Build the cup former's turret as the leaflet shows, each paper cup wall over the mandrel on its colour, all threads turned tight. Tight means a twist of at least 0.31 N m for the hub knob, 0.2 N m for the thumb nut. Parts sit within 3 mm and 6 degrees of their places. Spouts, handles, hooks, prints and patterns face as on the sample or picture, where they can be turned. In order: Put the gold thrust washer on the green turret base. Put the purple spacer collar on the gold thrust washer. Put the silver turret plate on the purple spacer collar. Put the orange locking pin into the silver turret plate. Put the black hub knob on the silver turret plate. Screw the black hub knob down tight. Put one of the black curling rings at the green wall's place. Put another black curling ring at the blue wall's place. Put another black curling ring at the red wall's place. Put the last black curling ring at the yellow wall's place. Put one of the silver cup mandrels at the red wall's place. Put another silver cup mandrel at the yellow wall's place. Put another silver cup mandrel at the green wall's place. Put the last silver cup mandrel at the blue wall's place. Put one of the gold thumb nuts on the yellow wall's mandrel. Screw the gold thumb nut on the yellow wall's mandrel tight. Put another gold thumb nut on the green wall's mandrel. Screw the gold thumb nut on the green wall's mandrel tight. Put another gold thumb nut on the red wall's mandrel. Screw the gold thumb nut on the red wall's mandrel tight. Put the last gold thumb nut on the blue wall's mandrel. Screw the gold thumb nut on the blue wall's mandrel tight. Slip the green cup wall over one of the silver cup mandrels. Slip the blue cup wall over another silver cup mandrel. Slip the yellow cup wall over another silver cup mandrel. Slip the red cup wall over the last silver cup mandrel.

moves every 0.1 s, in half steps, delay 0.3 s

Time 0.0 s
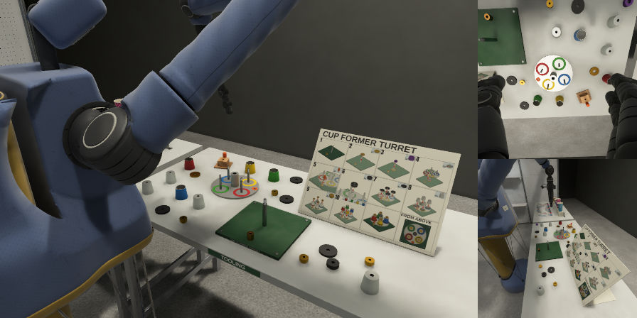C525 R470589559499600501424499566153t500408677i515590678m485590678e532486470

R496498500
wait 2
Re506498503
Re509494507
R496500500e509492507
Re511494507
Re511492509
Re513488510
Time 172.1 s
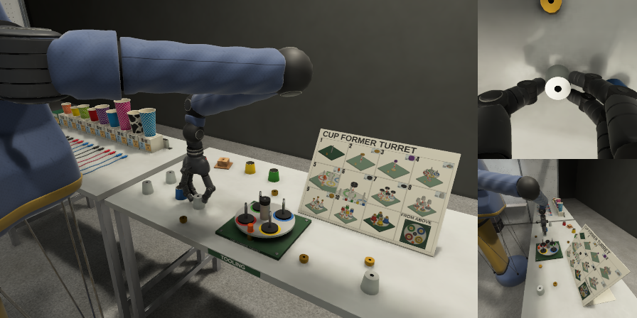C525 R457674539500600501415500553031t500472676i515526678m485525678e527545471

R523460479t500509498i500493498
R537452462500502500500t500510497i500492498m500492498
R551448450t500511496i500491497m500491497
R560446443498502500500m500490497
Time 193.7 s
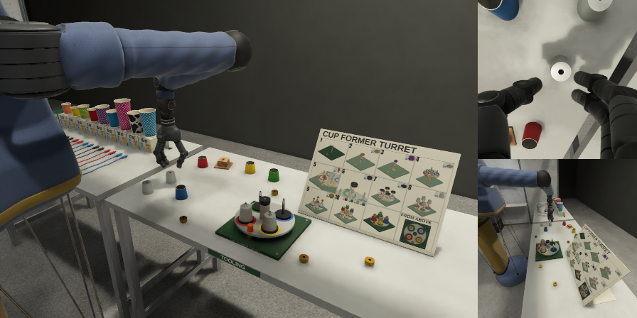C525 R422664594500600500406500533046t500465677i515534679m485534678e491538522

R494532497
R496520498e496512501
R498510498e500506498
Re500500500
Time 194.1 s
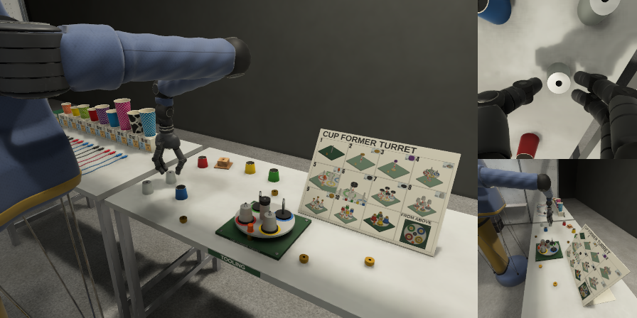C525 R421671592500600500406500533046t500465677i515534679m485534678e490543523

hold
R496498500
hold
hold
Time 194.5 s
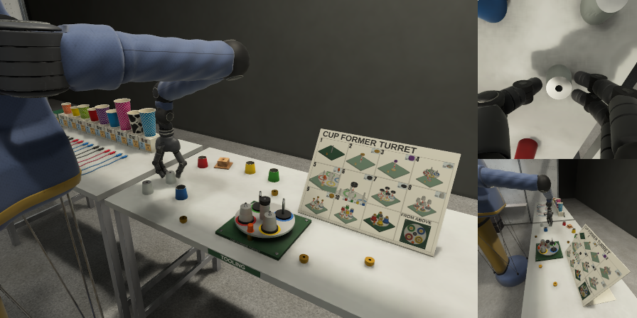C525 R421674592500600500405500532046t500465677i515534679m485534678e489544523

hold
Rt500505500i500494500m500494500
hold
Rt500505500i500494500m500494500
Rt500505500i500493500m500494500
Rt500505500i500494500m500494500
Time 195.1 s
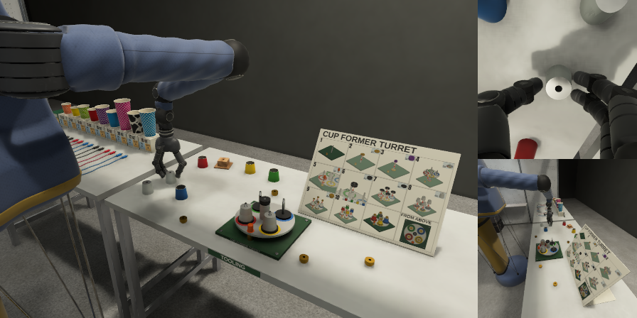C525 R420674592500600500405500532041t500468677i515531679m485531678e489544523

Rt500505500i500498499m500494500
Rt500503499i500496498m500498499
Rt500507498i500493498m500495498
Rt500509497i500491498m500494498
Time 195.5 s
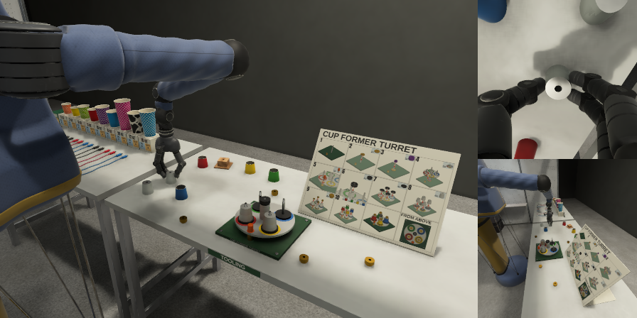C525 R420674592500600500405500532031t500472677i515526679m485525679e489544523

Rm500493498
R500492498t500509497
R505484495
R514474486t500510497i500491498m500493498
R530466471t500511496i500490497m500492497
R550462458m500491497
